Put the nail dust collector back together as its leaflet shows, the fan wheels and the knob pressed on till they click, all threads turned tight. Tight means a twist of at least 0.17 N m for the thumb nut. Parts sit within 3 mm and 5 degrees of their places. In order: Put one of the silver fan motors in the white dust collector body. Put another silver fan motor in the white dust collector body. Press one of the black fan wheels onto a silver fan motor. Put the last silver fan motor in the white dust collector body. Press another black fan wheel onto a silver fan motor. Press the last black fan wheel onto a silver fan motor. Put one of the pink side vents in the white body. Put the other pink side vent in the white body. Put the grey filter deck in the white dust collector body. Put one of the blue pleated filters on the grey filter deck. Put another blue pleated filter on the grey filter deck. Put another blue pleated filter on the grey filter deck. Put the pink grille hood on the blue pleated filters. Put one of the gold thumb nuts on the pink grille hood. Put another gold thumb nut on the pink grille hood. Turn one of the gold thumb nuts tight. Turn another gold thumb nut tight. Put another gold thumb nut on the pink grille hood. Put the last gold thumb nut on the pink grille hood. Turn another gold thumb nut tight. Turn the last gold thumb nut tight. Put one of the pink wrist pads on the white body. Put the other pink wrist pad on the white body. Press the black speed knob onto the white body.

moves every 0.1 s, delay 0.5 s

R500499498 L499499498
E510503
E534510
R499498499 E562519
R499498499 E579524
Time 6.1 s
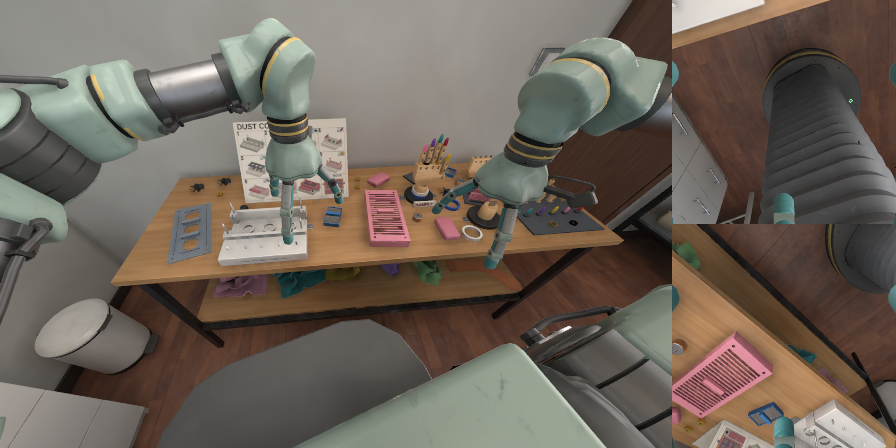C547 R571579324500600500406500465142t500418647i571541647m429541647e631531290 L483576334500600500594500535142t500582647i571459647m429459647e424526297 E480546

E573522
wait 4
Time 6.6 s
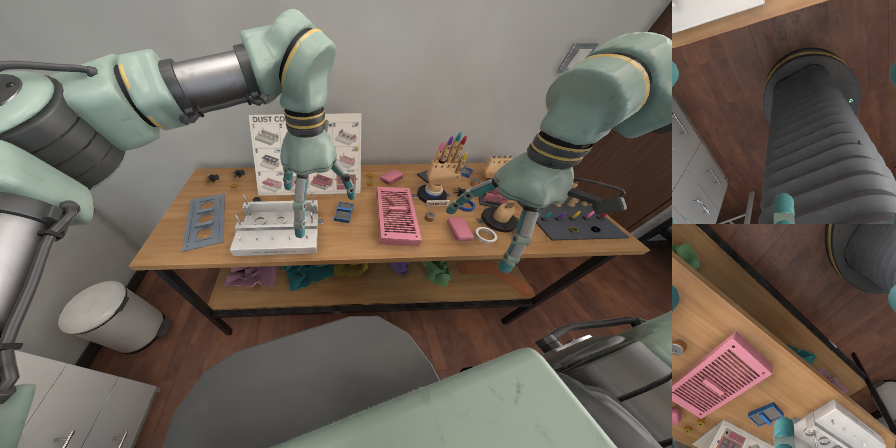C549 R583579314500600500402500478142t500418647i571541647m429541647e638530272 L498575336500600500598500522142t500582647i571459647m429459647e434525307 E488548

hold
hold
hold
hold
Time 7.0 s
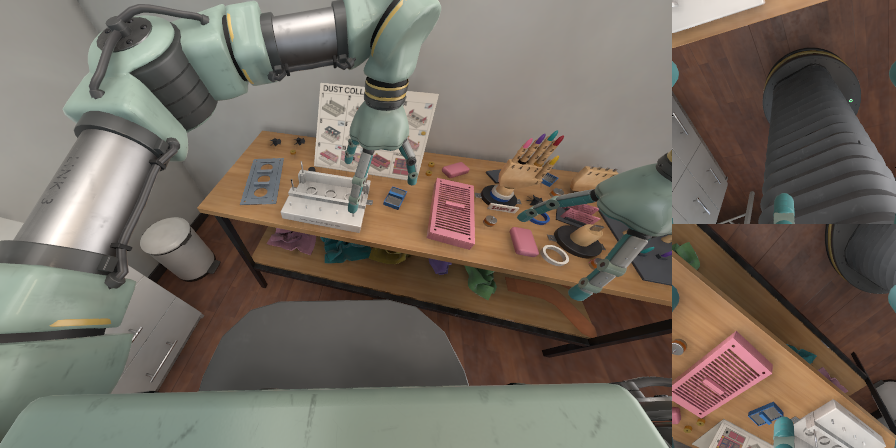C552 R599577296500600500400500499142t500418647i571541647m429541647e644528244 L520574335500600500600500502142t500582647i571459647m429459647e452524320 E500552

hold
R500500498500501501500
R501501498500502501500
R502503498501504502500e502509497
R502504499501505503500
R502506499501506504500e503513495
R501508500500507506500e504516495
R501510500500507506500e504519495
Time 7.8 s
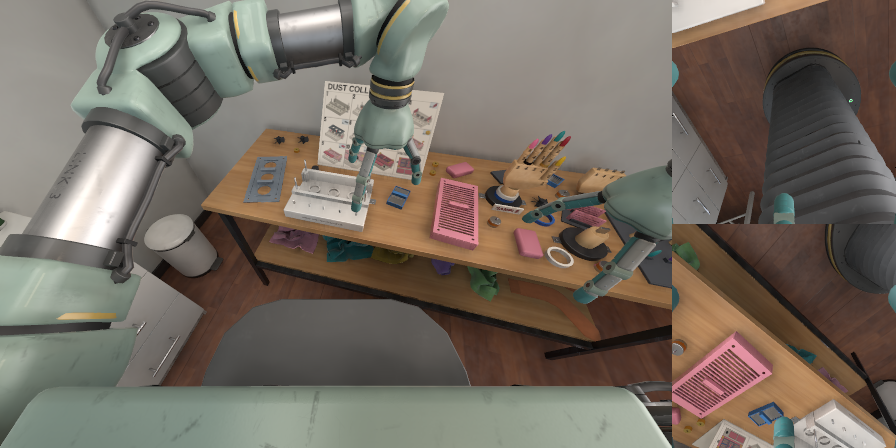C553 R599577296499600500400499500142t500418647i571541647m429541647e645529243 L521574335500600500600500501142t500582647i571459647m429459647e452524321 E500552

R500512501500507507500e504522496
R498514502500507508500e504527498
R496516504500508509500e503529501 L499498499
R493517506500507509500e503531504
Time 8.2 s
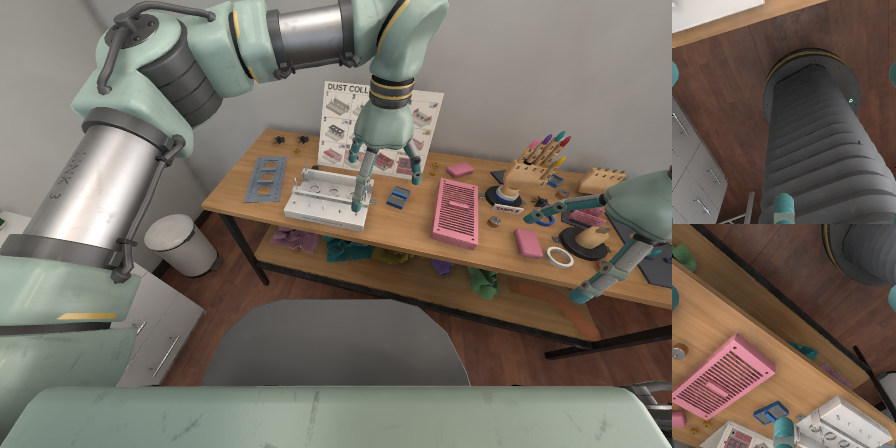C553 R600579296495600501400495505142t500418647i571541647m429541647e645533242 L521574335500600500600500501142t500582647i571459647m429459647e452524321 E500552

R490518508500507509500e501531509
R487518510499505509500e500533513 Le502501500
R483518512499504509500e499533518
R479517515498503509500e497533524
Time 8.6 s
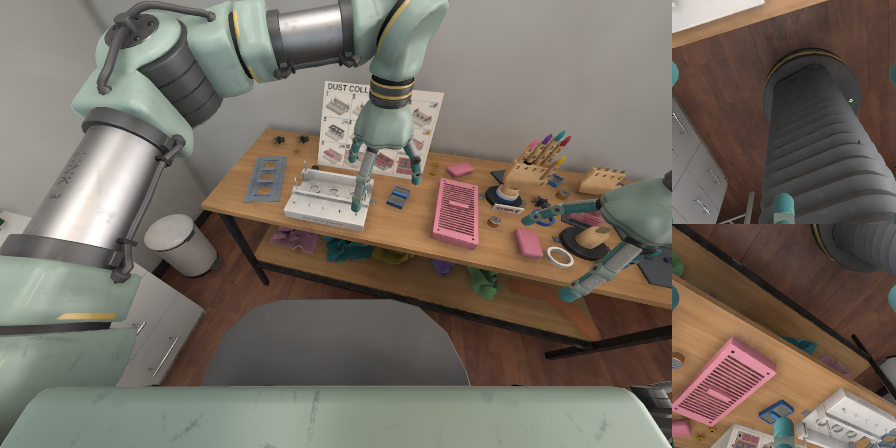C553 R600583297487599501402487513142t500418647i571541647m429541647e647541241 L521574335500600500600500501142t500582647i571459647m429459647e452524321 E500552

R475516518498501508500e495531530
R471514520498500507500e493528535
R468512521498499506500e491524538
R466509522498498504500e489519542
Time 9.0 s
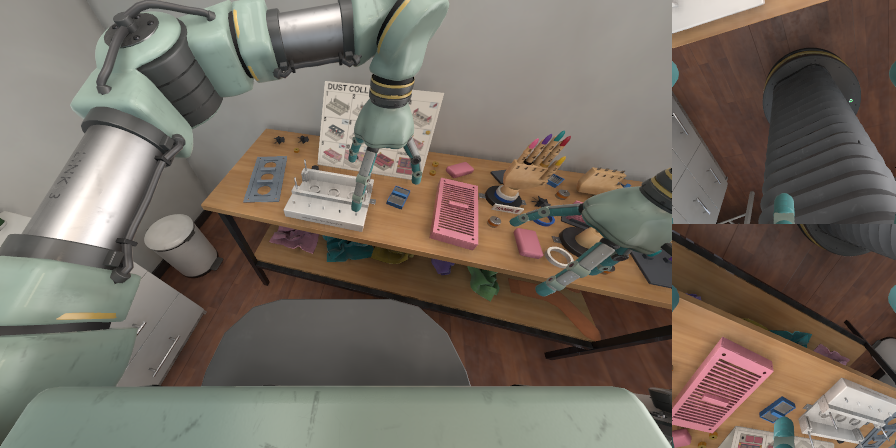C553 R596589300478598501404478519142t500418647i571541647m429541647e647550243 L521574335500600500600500501142t500582647i571459647m429459647e452524321 E500552

R465507523499497502500e488513543
R465504523499496500500e486507546
R465502522499495498500e485500546
R467499521499495497500e483494546
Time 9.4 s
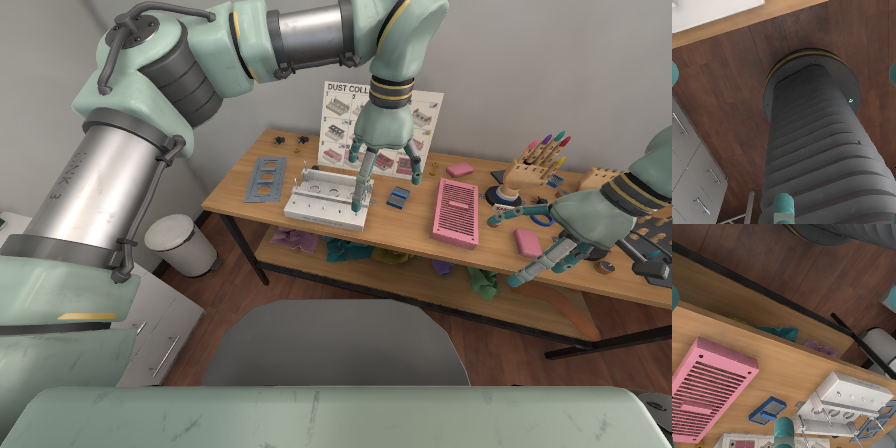C553 R588594306470595499407471521142t500418647i571541647m429541647e645559252 L521574335500600500600500501142t500582647i571459647m429459647e452524321 E500552

R469497520500495495500e481489546
R471496520501495493500e481484544
R474494518501495492500e482480540
R477493517501496490500e481477538
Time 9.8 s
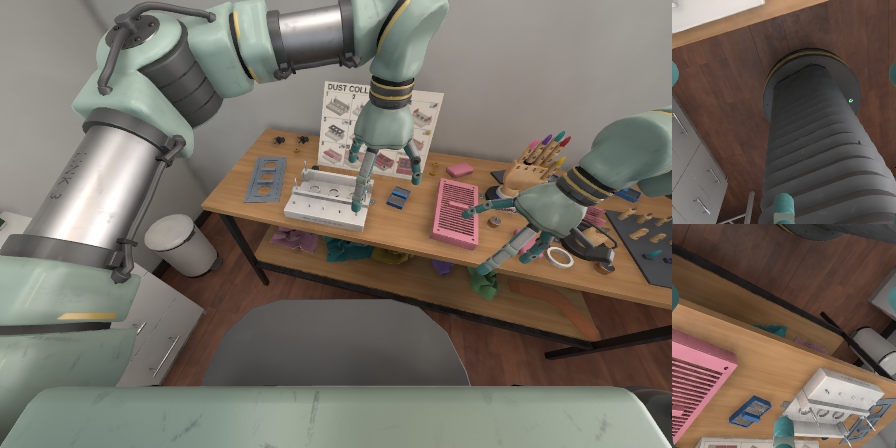C553 R578596313469595496406470518142t500418647i571541647m429541647e641562265 L521574335500600500600500501142t500582647i571459647m429459647e452524321 E500552

R481491515502496490500e481473534
R484491514502497489500e481472530 Le502500501
R488491513503498489500e483472525
R491491512503499490500e484472521
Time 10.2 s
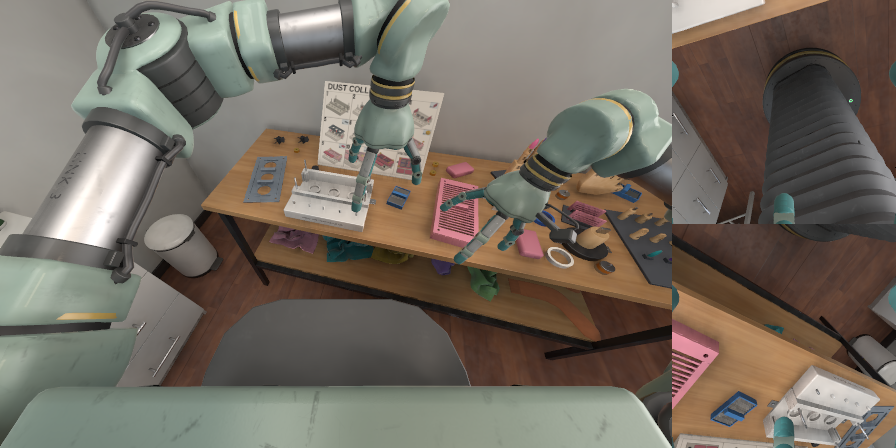C553 R570595319475597495404476513142t500418647i571541647m429541647e636557278 L521573335500600500600500501142t500582647i571459647m429459647e452524320 E500552

R493491510503499490500e485474518
R495491509503499491500e485476516
R496491507502499492500e487478513
R498492506502500493500e491482509
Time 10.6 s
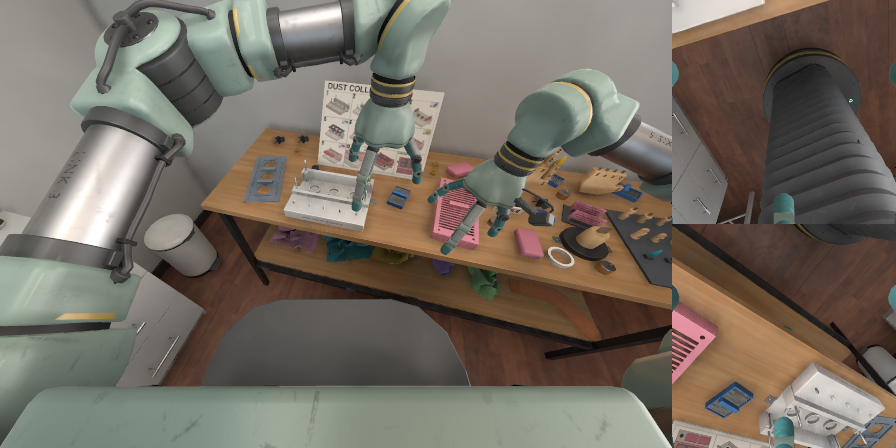C553 R565594323485599496401486509142t500418647i571541647m429541647e630550287 L521574335500600500600500501142t500582647i571459647m429459647e453524320 E500552

R498494504502500495500e492486507
R499495502
R499496501501500498500
hold
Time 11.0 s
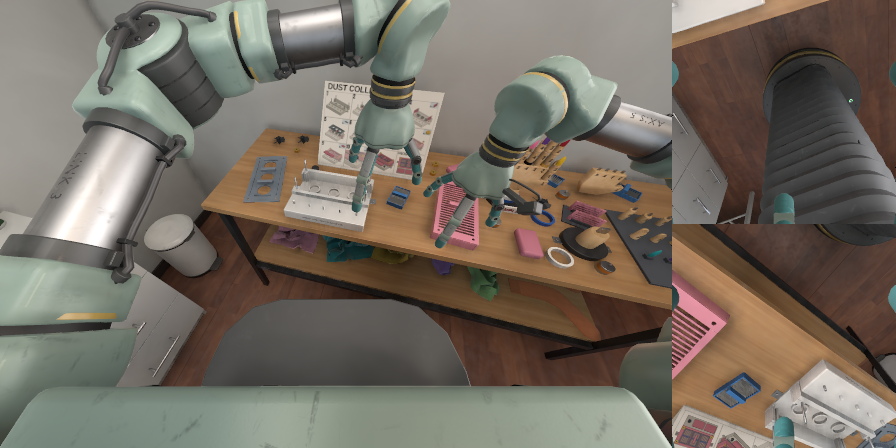C553 R564592327495600498400495508142t500418647i571541647m429541647e626542292 L521574335500600500600500501142t500582647i571459647m429459647e453524320 E500552

hold
hold
hold
hold
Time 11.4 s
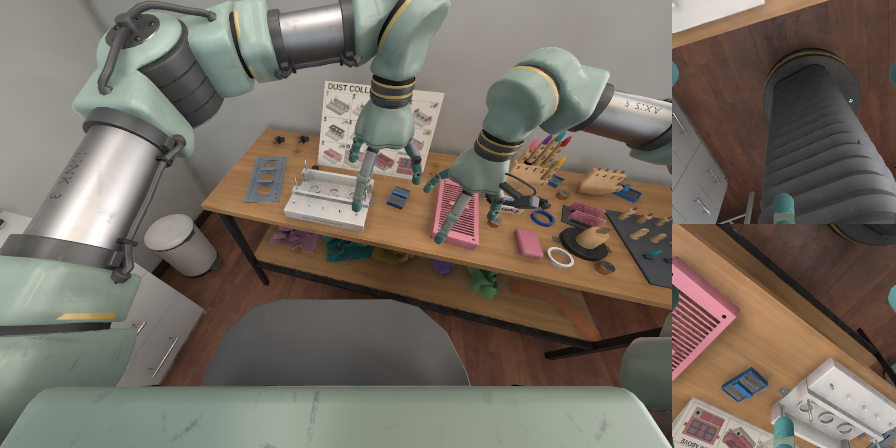C553 R564590328499600500400499508142t500418647i571541647m429541647e625539293 L521574335500600500600500501142t500582647i571459647m429459647e453524320 E500552

R498498498
R498497497
hold
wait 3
R498505503t500508500i493496500m507496500
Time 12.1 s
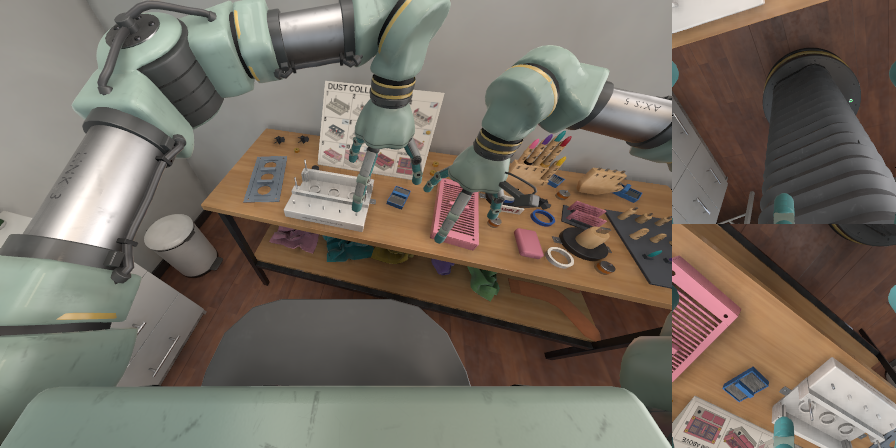C553 R564590328500600500400500508142t500418647i571541647m429541647e624538293 L521574335500600500600500501142t500582647i571459647m429459647e453524320 E500552

R497512508t500512500i490494500m510494500
R496523515t500511500i490494500m510494500
R495532521t500508499i491495499m509495499
R494541526t500506500i491495500m509495500
R493547530t500505500i491495500m509495500
R493547529t500506500i490494500m510494500
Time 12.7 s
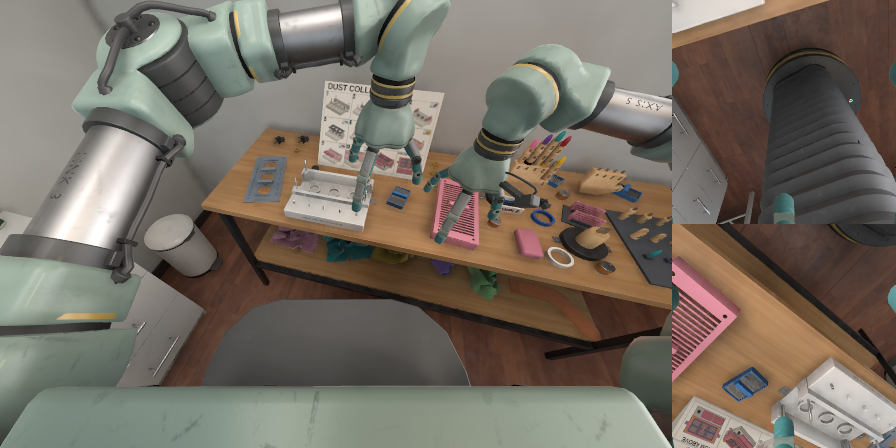C553 R564590328500600500400500508138t500423647i567538647m433538647e624539294 L521574335500600500600500501142t500582647i571459647m429459647e453524320 E500552

R494542527t500507500i490494500m510494500
R495533521t500508500i490494500m510494500
R497523515501501499500t500508500i490494500m510494500 L500499497t500496500i496502500m504502500
R498514508t500508500i490494500m510494500 L502503492500498500500t500488500i489506500m511506500
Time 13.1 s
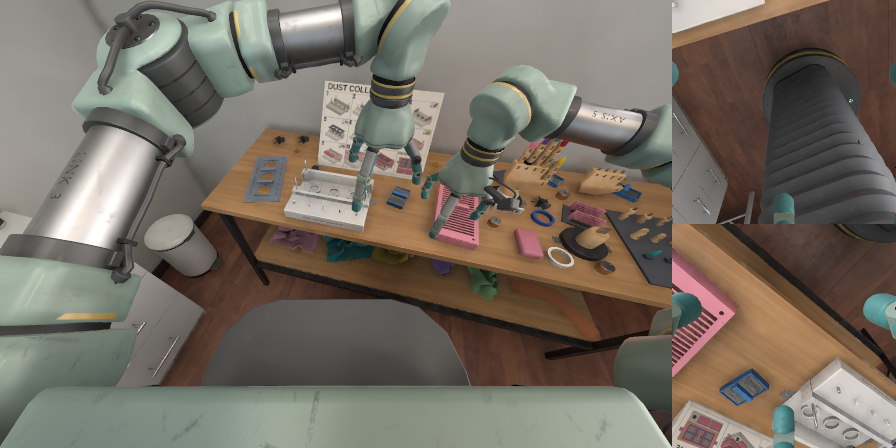C553 R562600334500600500400500508111t500434647i554531647m446531647e621545298 L521574335500600500600500501142t500582647i571459647m429459647e453524320 E500552

Rt500508500i490494500m510494500 L506507485500496500500t500488500i490506500m510506500
Rt500508500i489494500m511494500 L512515475500493500500t500490500i491506500m509506500
Rt500511500i495497500m505497500 L517521465500490500500t500494500i491506500m509506500
Rt500512500i495497500m505497500 L522528455500487500500t500495500i490506500m510506500
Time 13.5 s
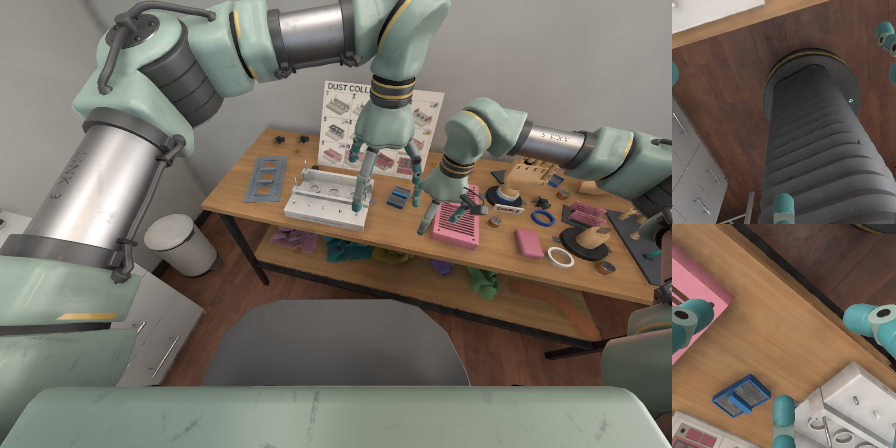C553 R561613342500600499400500508088t500443647i543525647m457525647e617551302 L521574335500600500600500501142t500582647i571459647m429459647e453524320 E500552

Rt500512500i498499500m502499500 L525534449500483500500t500495500i490505500m510505500
Rt500504499i493496498m507496498 L526541448500481499500t500494500i490505500m510505500
Rt500515495i479488491m521488491 L525548450500479499500t500493500i490505500m510505500
Rt500504499i496498499m504498499 L521556457500479499500t500492500i490506500m510506500
